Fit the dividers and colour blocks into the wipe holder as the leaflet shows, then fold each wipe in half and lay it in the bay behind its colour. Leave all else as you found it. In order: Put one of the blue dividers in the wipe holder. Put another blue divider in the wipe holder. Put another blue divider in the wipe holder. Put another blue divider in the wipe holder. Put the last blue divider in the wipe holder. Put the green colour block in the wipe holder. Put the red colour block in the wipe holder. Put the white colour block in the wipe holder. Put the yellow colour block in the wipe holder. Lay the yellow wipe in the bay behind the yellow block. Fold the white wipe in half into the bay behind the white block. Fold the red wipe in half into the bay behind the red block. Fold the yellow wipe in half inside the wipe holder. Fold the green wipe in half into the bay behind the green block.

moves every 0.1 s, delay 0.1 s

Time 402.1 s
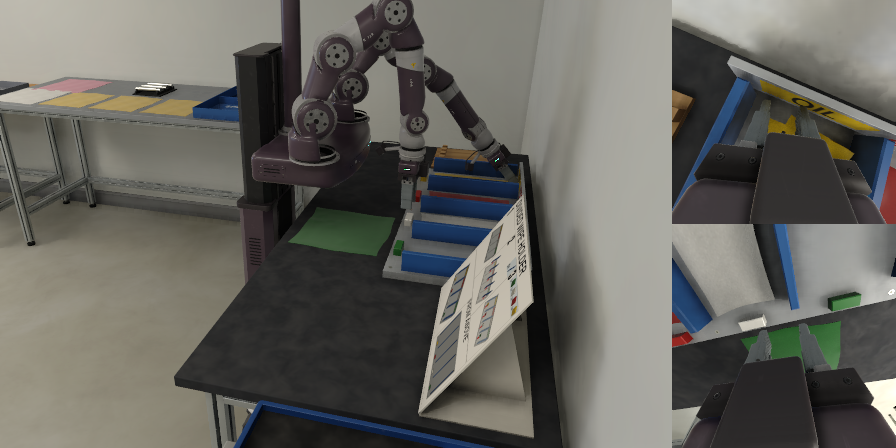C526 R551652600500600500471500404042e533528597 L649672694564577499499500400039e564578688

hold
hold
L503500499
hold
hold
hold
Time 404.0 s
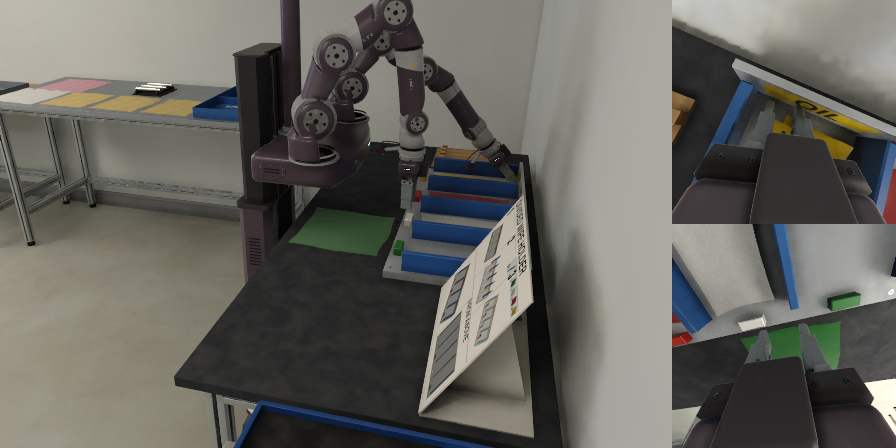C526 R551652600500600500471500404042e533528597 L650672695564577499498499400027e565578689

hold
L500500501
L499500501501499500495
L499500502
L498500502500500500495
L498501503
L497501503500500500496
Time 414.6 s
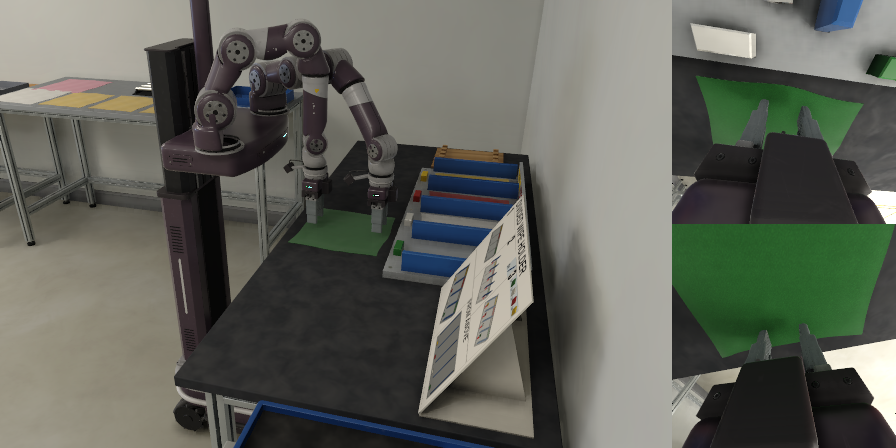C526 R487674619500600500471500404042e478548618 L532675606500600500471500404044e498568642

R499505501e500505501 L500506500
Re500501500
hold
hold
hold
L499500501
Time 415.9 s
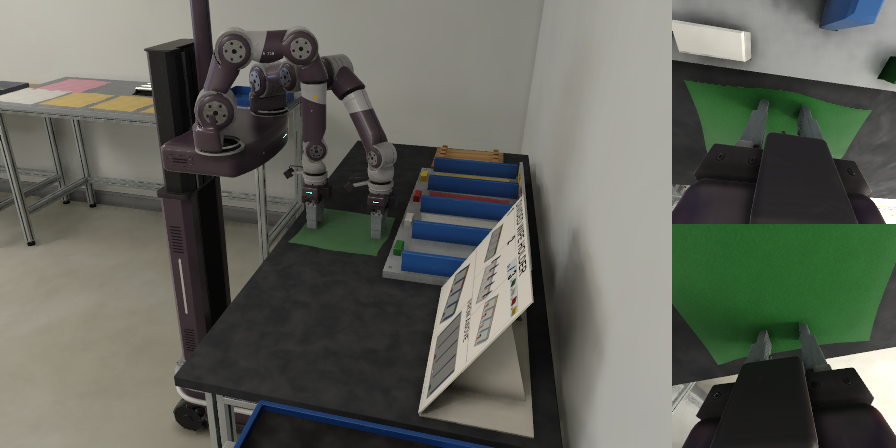C526 R487677619500600500471500404042e477551618 L532679606500600500471500404044e498572642

Re480504497 Le501501500
Re481505497 Le501501500
Re482506497 Le500501500
hold
hold
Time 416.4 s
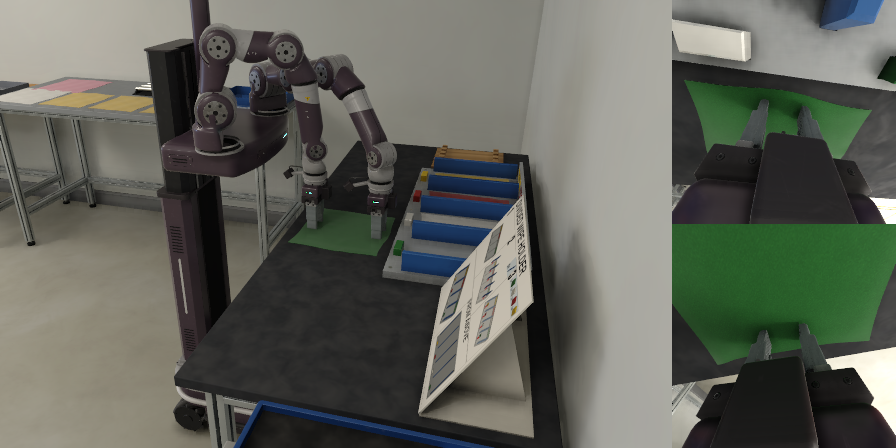C526 R487677619500600500471500404042e467553616 L532679606500600500471500404044e498572642

hold
R499500501 L500500501
R499501501 L499501501
R499501501 L499502501
R499501501 L499503501
R500502501
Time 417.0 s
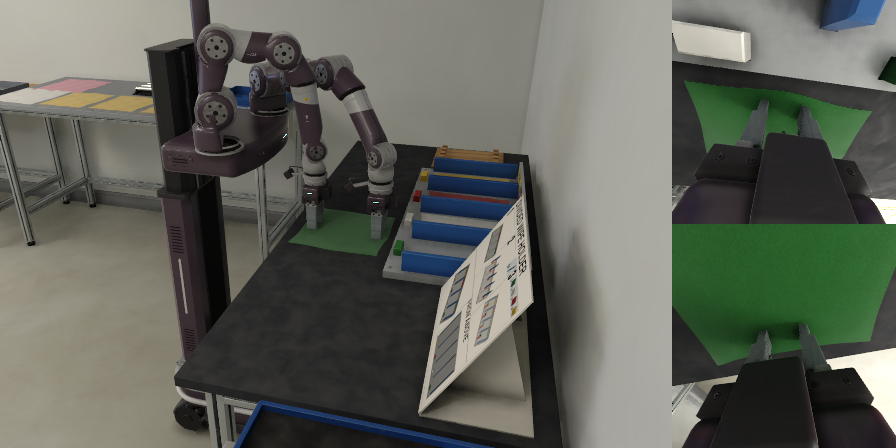C526 R487678619500600500471500404042e467554616 L532679606500600500471500404044e498572642

R500502500500500500495 L499502501500500500493
R500502500
R500502500500500500497
hold
R499502500500500500494 L499502501500500501490
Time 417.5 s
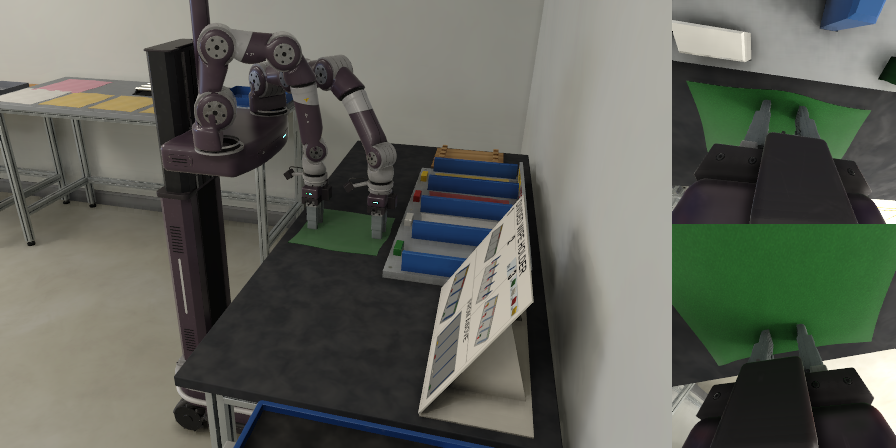C526 R487678619500600500471500404036e467554616 L532679606501600500471500404038e498572642

L499503501500500501490
R499501500500500500490 L499502501500500500495
R499501500500500500490
R499502500500500500494 L499502500500500500490
L499502500500500500490
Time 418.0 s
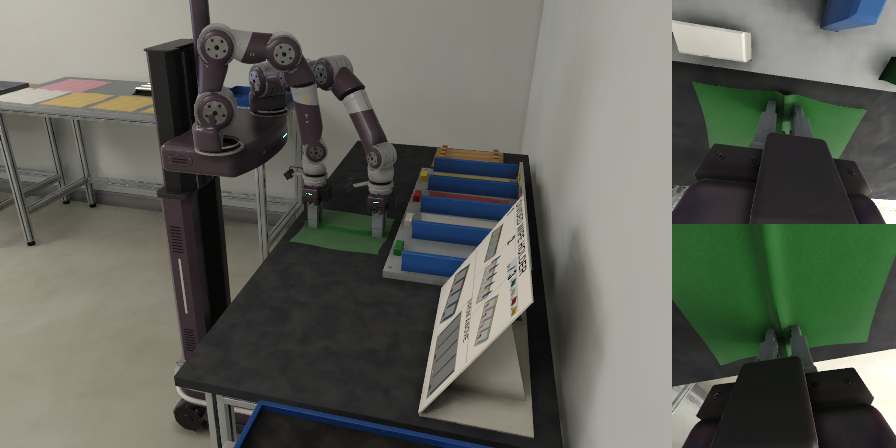C526 R487678619500600500471500404022e467554616 L532679606501600500471500404024e498572642

R499501501500500500492 L499502501500500500486
R499501500500500500492
R499502500500500500495
hold
hold
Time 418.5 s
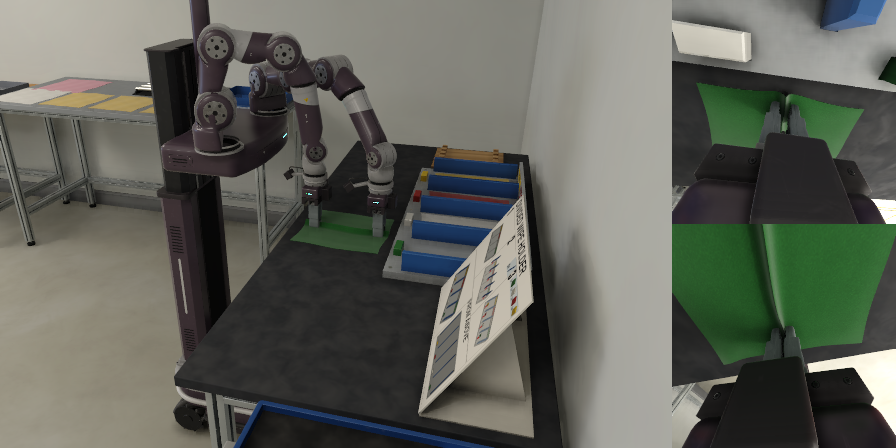C526 R487678619500600501471500404002e467554616 L532679606501600500471500404015e498572642

R499501501
hold
hold
R499502500
hold
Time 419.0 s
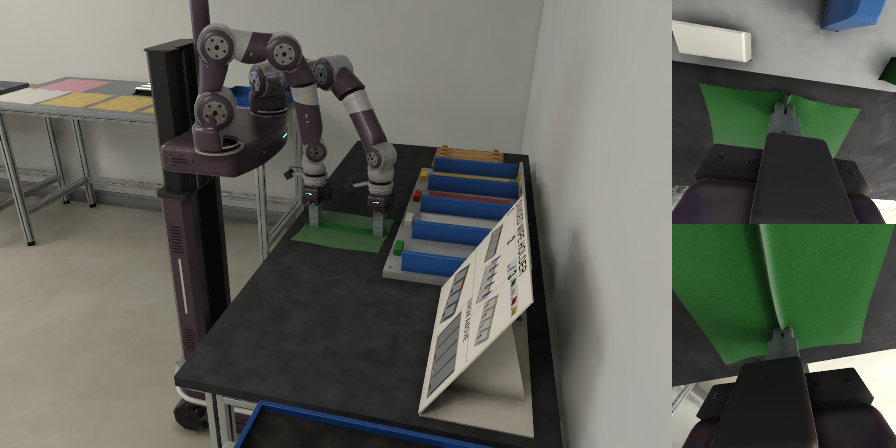C526 R487678619500600500470500404002e467554616 L532679606501600500471500404003e498572642

hold
R499496500 L499497500
R500490500499500500500 L499490500499500501500
R500482500498500500500 L500481500498500501500
R499476501498500501500 L499476502
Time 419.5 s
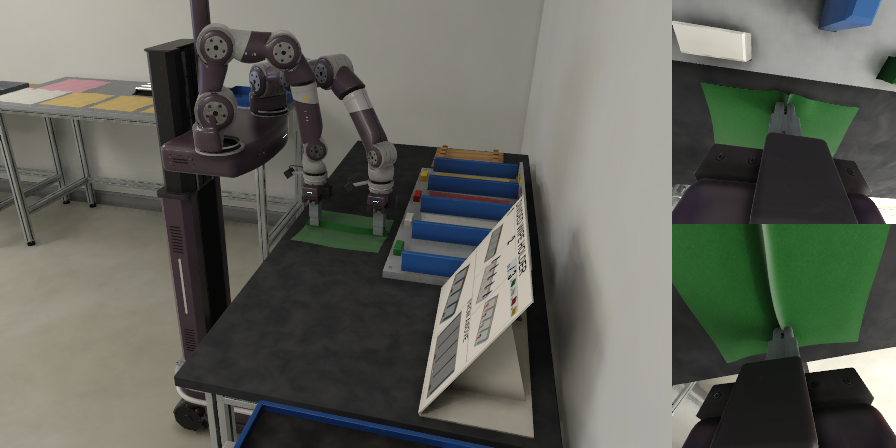C526 R487676619500600500471500404002e466552616 L532677605500600500471500404003e498570642

R499474501498500501500 L499474502498501501500
R500475501498500501500 L500474501
R501475501498500501500 L500474500499500501500
R500474500498500501500 L500474500498500501500
R499474500497501501500 L500474500
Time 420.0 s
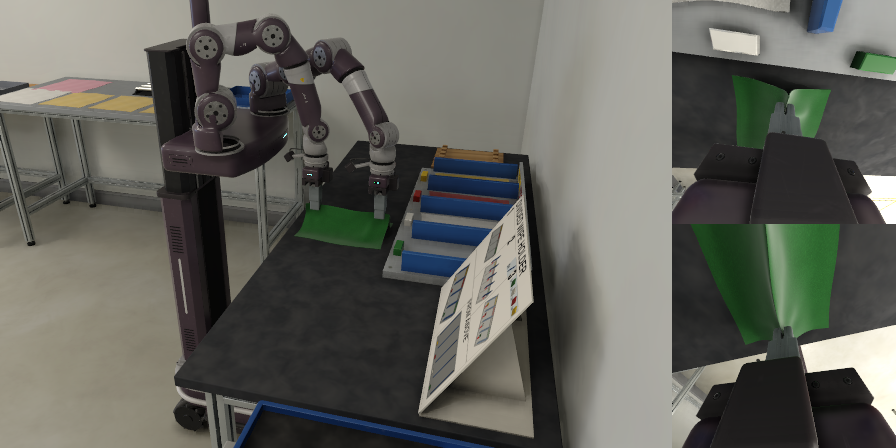C526 R487663619499600497471497404002e459542616 L532664606499600496470496405003e497560645

R500474499497500501500 L500474500498500501500
R501475496497500502500e500480500 L501474498497500501500e499491504
R501476493496500502500e504479500 L501475494496500502500e499489506
R502478489494500502500e500484499 L502476490495500502500
R503478486493499502500 L502477487494500502500
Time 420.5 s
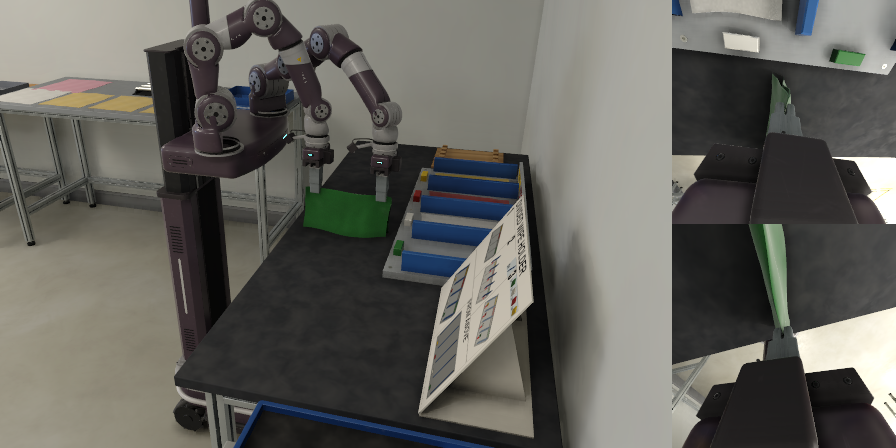C526 R487650617497600492470491405002e455532615 L533651604497600491470491405003e495552649

R502479484493499502500 L502479485493499502500
R501480482493499503500 L502479484492499502500
R502481481492499503500 L504479483492499503500
R503483480491499503500e503492499 L504482482492499503500e503503501
R504485480491499503500 L504485481491498503500e503506501
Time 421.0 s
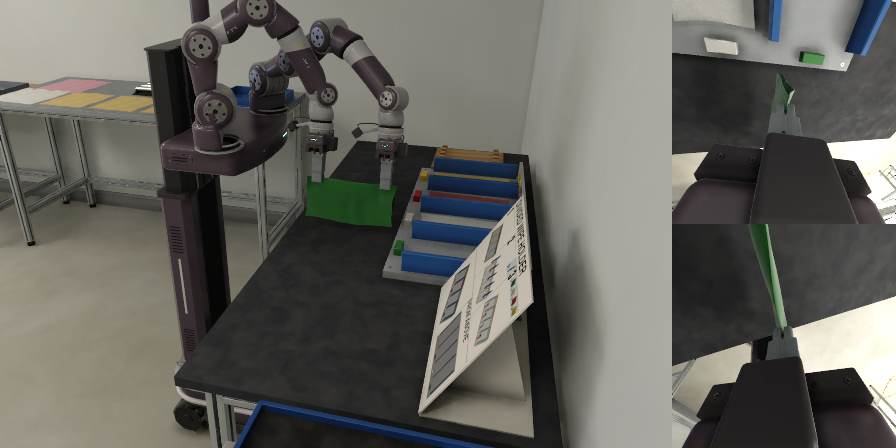C526 R489639608494598480473479406002e452527613 L535639596494598479472478406003e496549650

R505488480491499503500 L504487481491499502500
R504490479490498502500 L504489482491499502500
R503490479490498502500 L504490482491499502500
R503492482491499502500 L504491484492499503500
R504493485493499502500 L503492486493499502500
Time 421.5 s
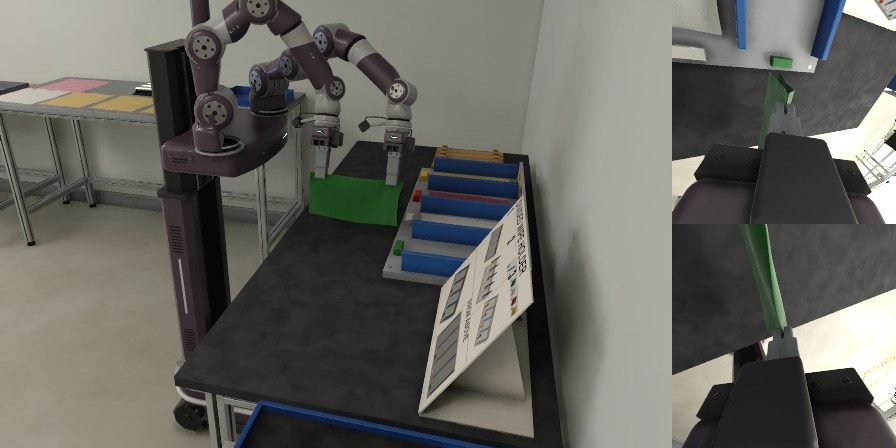C526 R492632597491593464476463410002e453526613 L538633585490593464476463410003e497552650

R503494488494499502500 L502494489494499501500
R501495491e507498500 L501495492495500501500e501503500
R500497496498500500500
hold
R499500501499500500500
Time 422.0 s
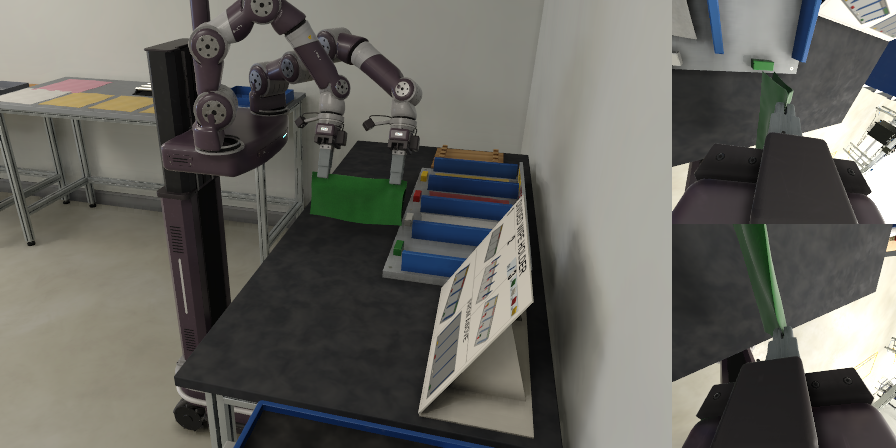C526 R494630591489589456478455414002e456525612 L539630580488589456477455414003e499555650

hold
R499499501
hold
hold
hold
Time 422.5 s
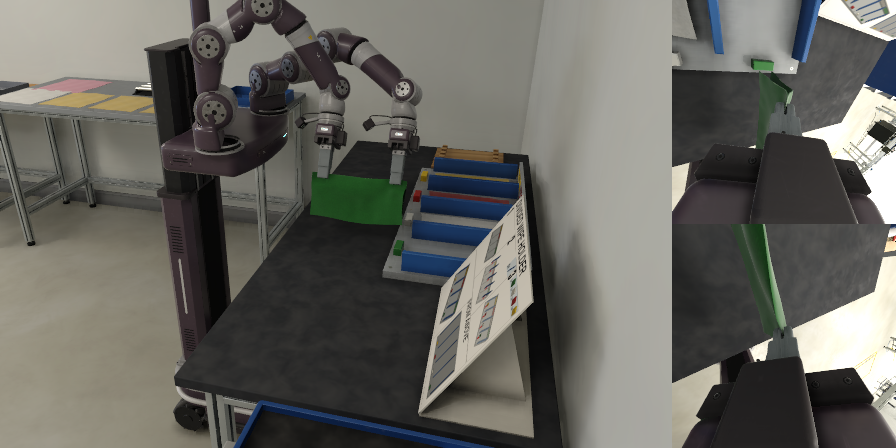C526 R494630591489589456478454414002e456525612 L539630580488589456477455414003e499555650

hold
hold
hold
hold
hold
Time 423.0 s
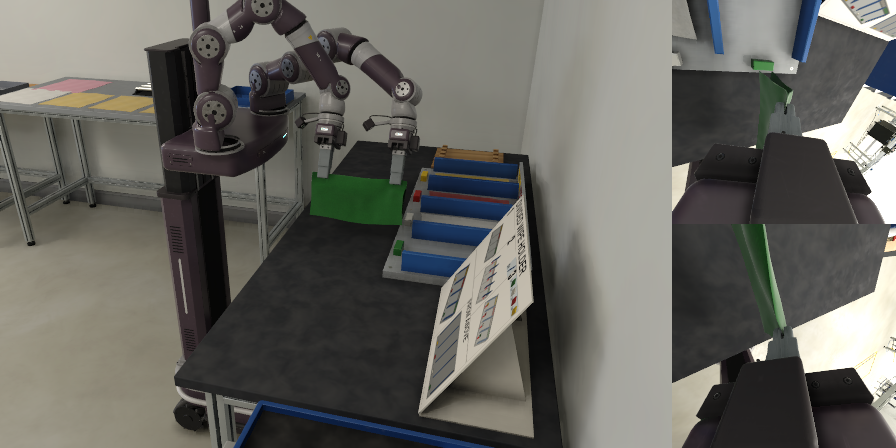C526 R494630591489589456478454414002e456525612 L539630580488589456477455414003e499555650

hold
hold
hold
hold
hold
B504499500
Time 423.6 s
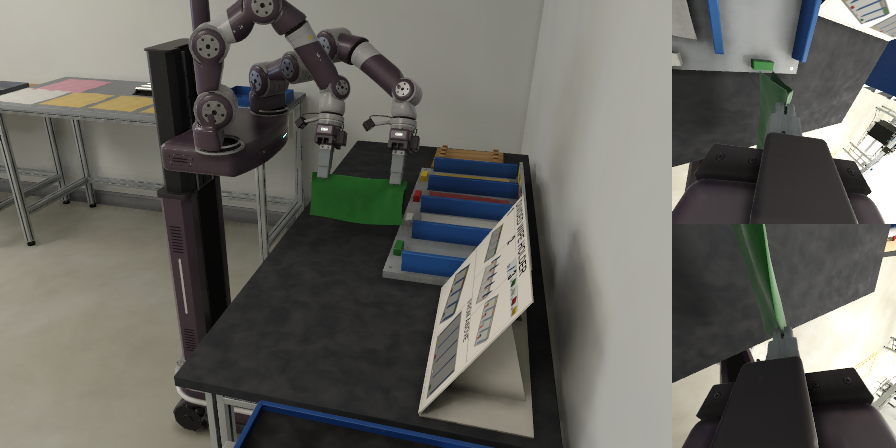C526 R494630591489589456478454414002e456525612 L539630580488589456477455414003e499555650

B513497500
B524495500
B535493500
R503501499500500501500 B544492500
B552490500
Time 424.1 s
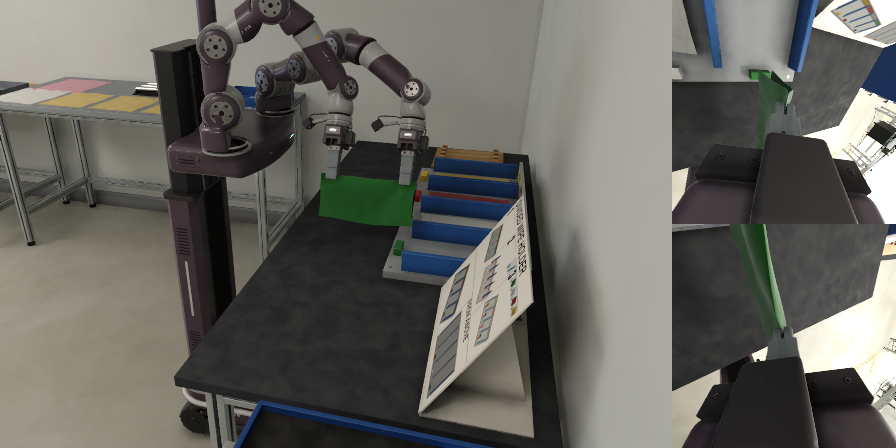C526 R501630587489589456477454414002e464526608 L547630576489589456477455414003e507555646

B557489500
B560488501
L499499500 B561488501
B560488500
B557489500
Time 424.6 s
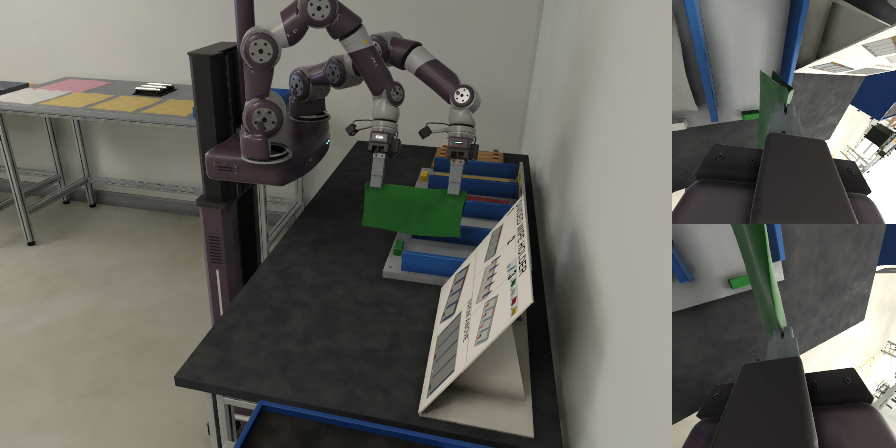C526 R530630573488589456478454414002e493526595 L576631562488589456477455414003e536555633

B552490500
B544491500
B535493500
B525495500
B515497500
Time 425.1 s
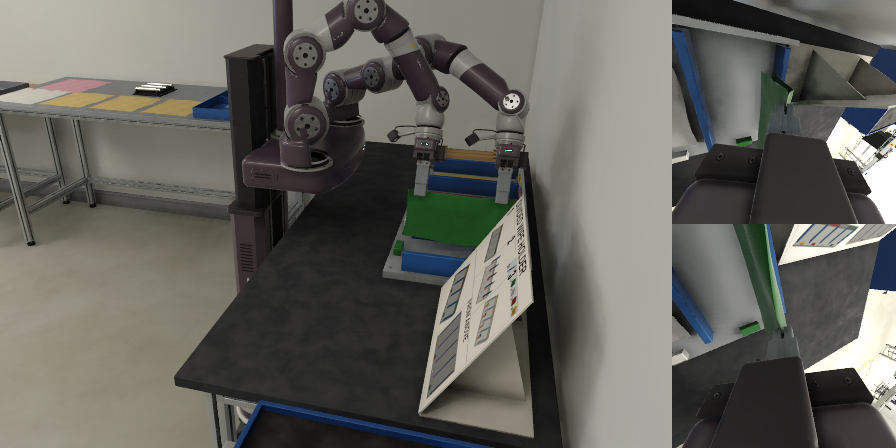C526 R554630562488589456478454414002e516525584 L600631551488589456477455414003e559555621

hold
hold
hold
hold
hold
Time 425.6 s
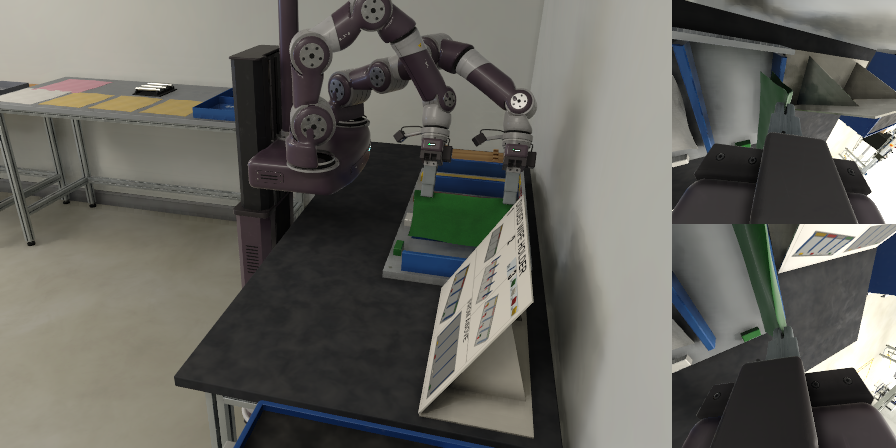C526 R557630561489589456478454414002e519525582 L603630550488589456477455414003e562555620

hold
hold
hold
hold
hold
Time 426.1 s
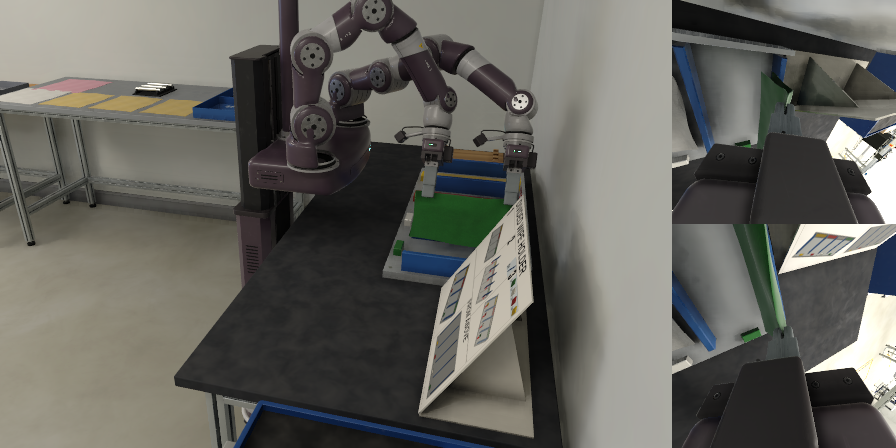C526 R557630561489589456478454414002e520525582 L603630549488589456477455414003e563555620

hold
hold
hold
hold
R499500501 L499499501
R498502500499500500500 L498502500499500500500
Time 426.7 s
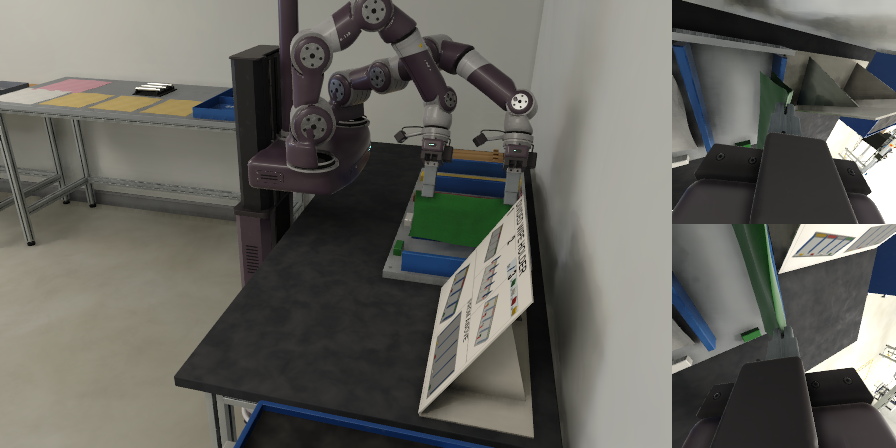C526 R557630561489589456478454414002e520526582 L603630549488589456477455414003e563555620

R497506498497500501500 L498506499497500501500
R496510497496500501500 L497510497496500501500
R496513496495500501500 L496513495495499501500
R495514494495500501500 L494514494494499501500
R494514493495500501500 L494514494494500501500
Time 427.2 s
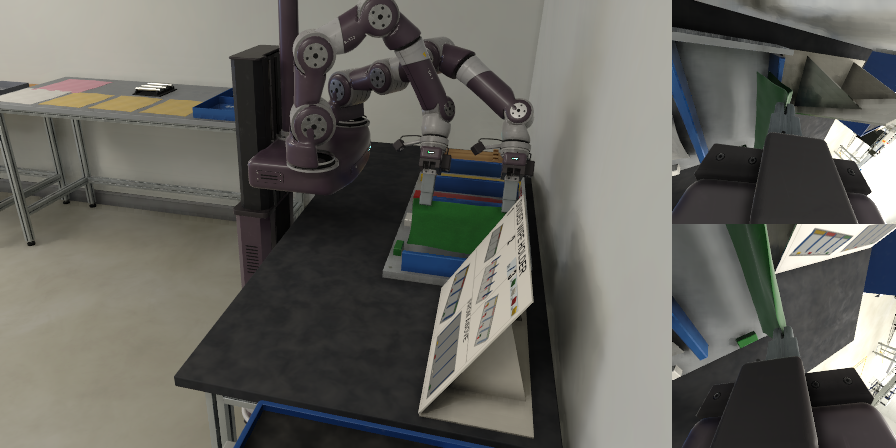C526 R556635558487586450479449417002e523529583 L602636547487586451479449417003e563557619

R494512491495499501500 L494512491495500501500
R495510489495499501500 L495510488495500501500
R495508487496500501500 L495508487495500501500
R495508487496500501500 L495508487496500501500
R495509488496500501500 L496509488496500501500
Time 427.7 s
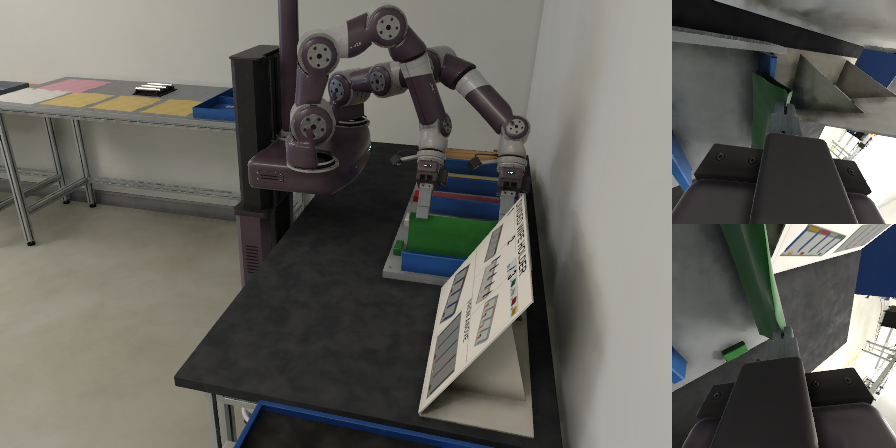C526 R554642552485581444480442421002e528534583 L600642541486581444479442421003e564562617

R496511491496500500500 L496511491496500501500
R498513498 L498512498
R501513506 L501513505
R502510512 L503511511
R503507515 L504507515
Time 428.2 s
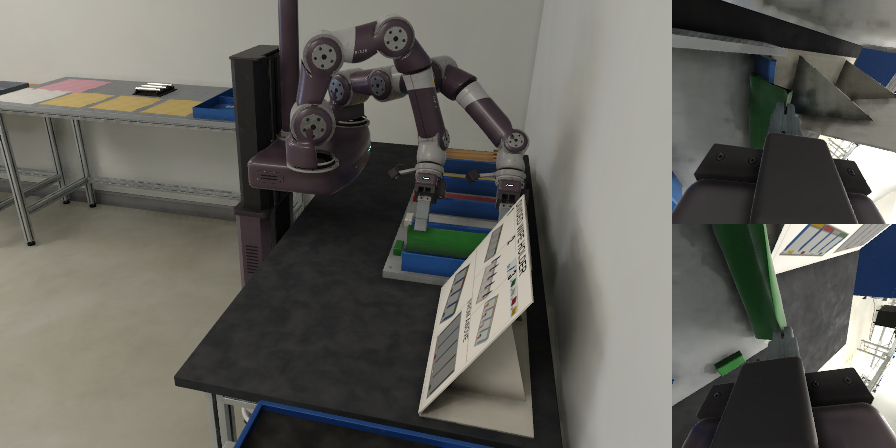C526 R553649550485579440480438424002e533540583 L599649539485579441480439424003e565568616

R504505517500500500500 L504504517
R504503517 L504503518
R504503517 L504503517
R504503517 L504504517
R504505516 L504504517
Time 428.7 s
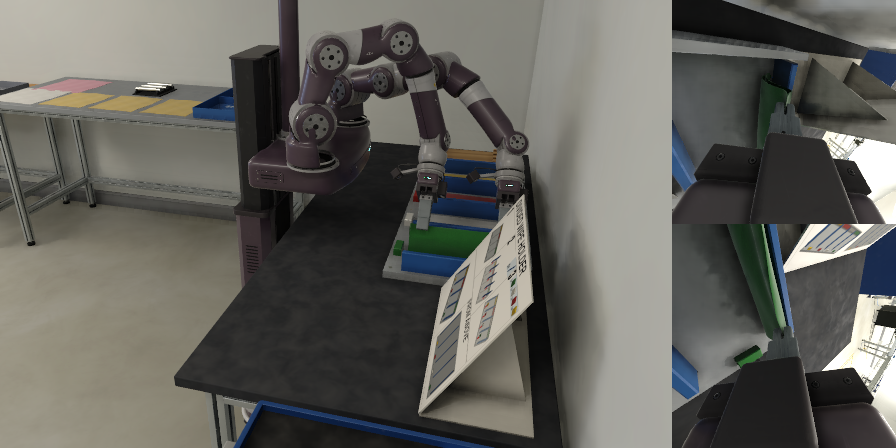C526 R556651559485579440480438424002e535543588 L601652548485579440480439424003e568566619

R504506515 L504505516
R504507516 L504507516
R504507515 L504507515
R503508514 L503508514
R503510514 L503510514
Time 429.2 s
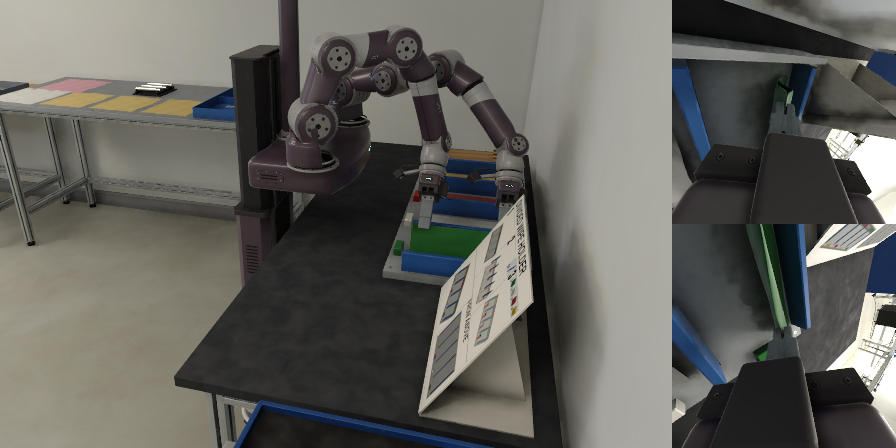C526 R558655567485579440480438424002e538547593 L604656556484579441480439424003e570565623

R503511513501500500500 L503511513501499500500
R502512512 L503512512
R502513511502500499500 L502513511501500499500
R502513510 L502513511501500499500
R501512509 L501512509502500499500
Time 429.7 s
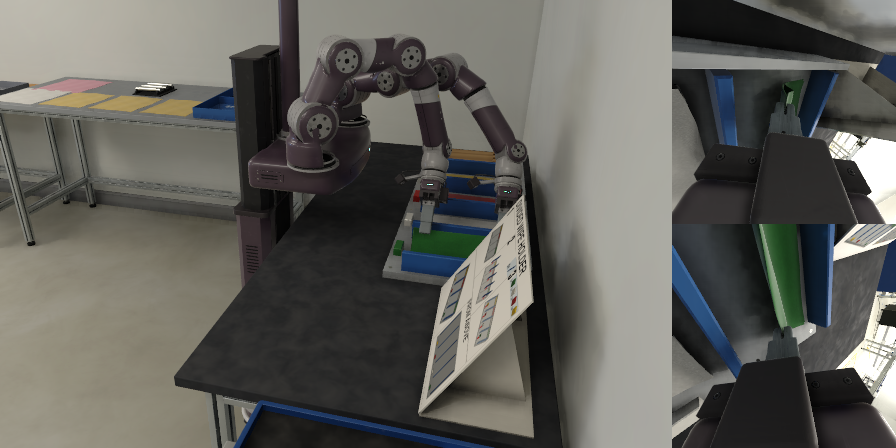C526 R560662574485580442480440423002e541553598 L605663563485580442480440423003e573568625

R501511508501500500500 L501510508
R501508506 L501508506
R500506504501499499500 L501506504
L500503502
R499500501
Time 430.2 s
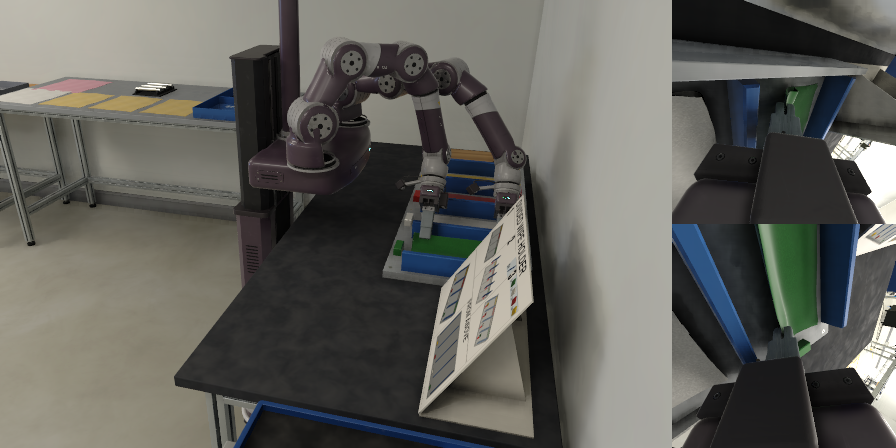C526 R560667577486581443480441422002e543557600 L606668566485581443480441422003e575571626

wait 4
R499499500
R499499499
hold
hold
hold
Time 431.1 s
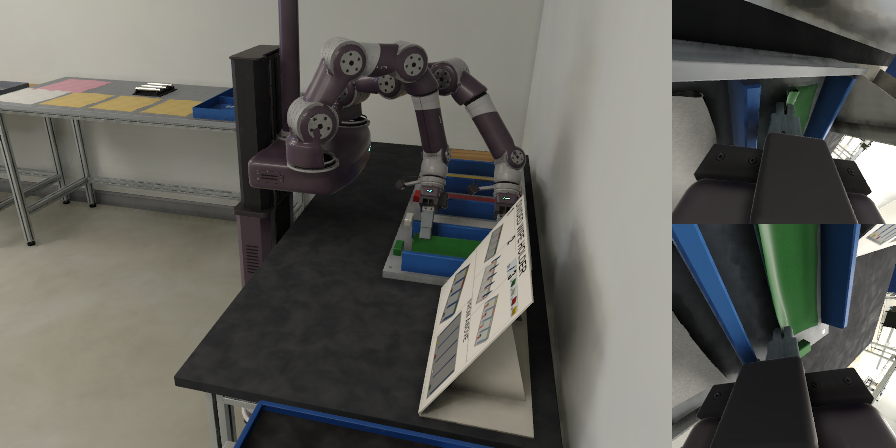C526 R561667577486581443480441422002e542557600 L606668566486581443480441422003e575571626

R499498500500501500512 L498497499500500500512
R499496499 L498496498
R498496498500500500500 L498496498
R498497498 L499497499
R499496501 L499495501
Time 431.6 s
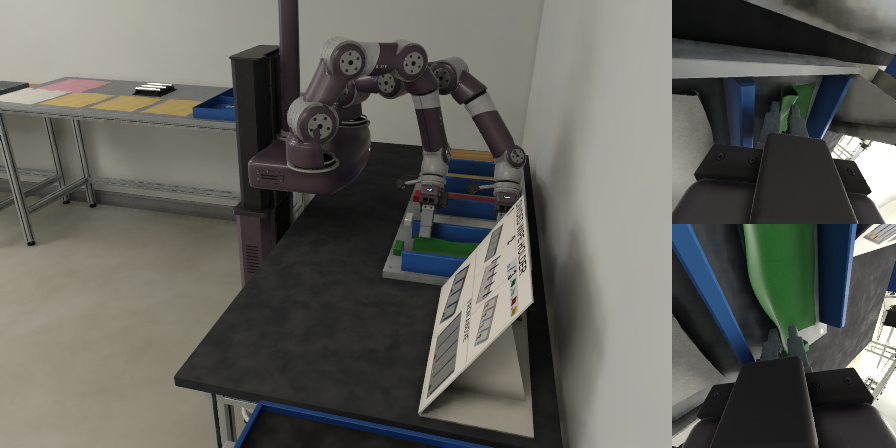C526 R560666576486581443480441422014e542556600 L606666565486581443480441422015e574570626

R501493504 L500493504
R501489507 L501490508
R501487509500500500504 L502487510500500500504
R502483513 L502482512
R503480514500500500504 L502479514500500500504
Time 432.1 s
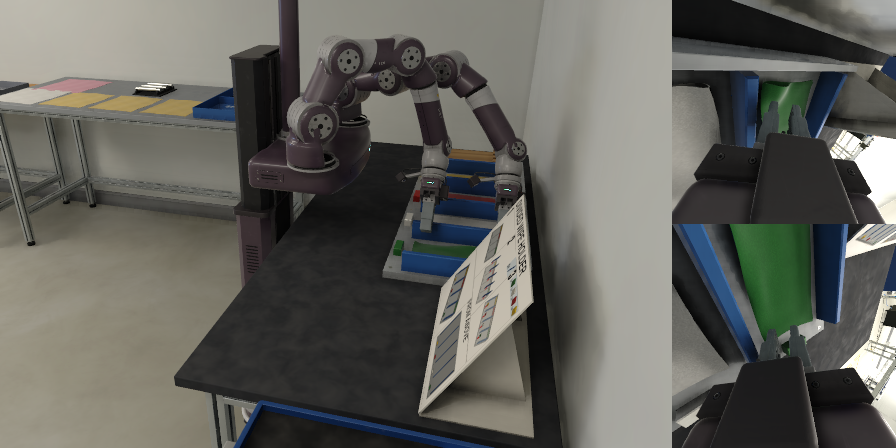C526 R561661579486581443480441422018e541553601 L607662568486581443480441422019e574566628

R503479514 L502479515
R503480514500500501504 L502480514500500500504
R503481513e503485508 L503481513e500491505
R503482512e507483509 L503482513e499488509
R501489507e504490505 L501488508
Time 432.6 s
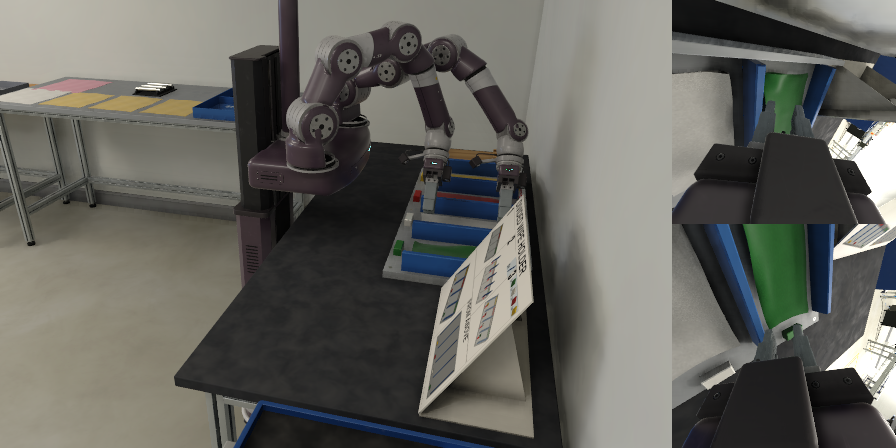C526 R563650587486581443480441421026e538546604 L609651576486581443480441422026e574557633

Re502498502 L499495503
hold
hold
hold
R499499501
R499498501501500499504 L500498505501501500505
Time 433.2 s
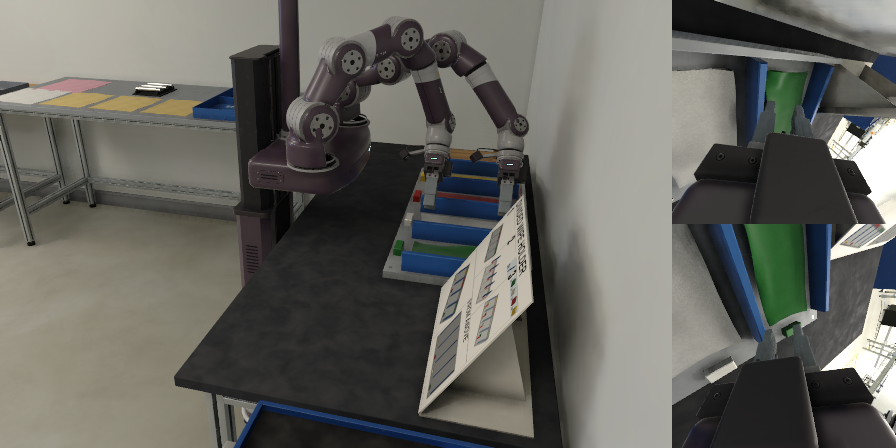C526 R563649588485581443480441422026e539543605 L609649577486581443480441422026e573554635

R500495500502500499500 L500495514503501499500
R500492500505500498509 L501491525505500498514
R500488501507500498500 L502488536507500498500
R500487501508500498509 L502486543509500498509
R502486501508500497500 L502485545510500498500
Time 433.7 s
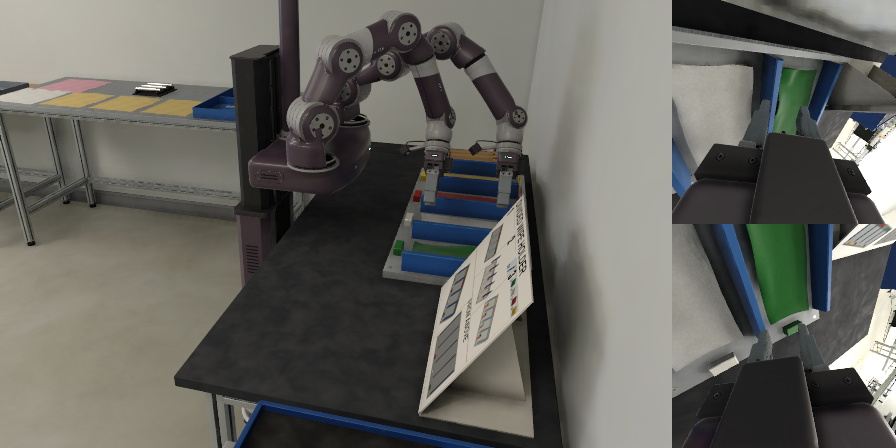C526 R564646588487585448479447418039e537539602 L610646587487584448478447418040e572549639

R502487500508501497508 L502486546510500498508
R503488499508501498500 L501487546510500498500
R505489498509500498507 L500488546509500498507
R506489497509500498500 L499489547509501498500
R507490496508500498505 L497490548510501498505
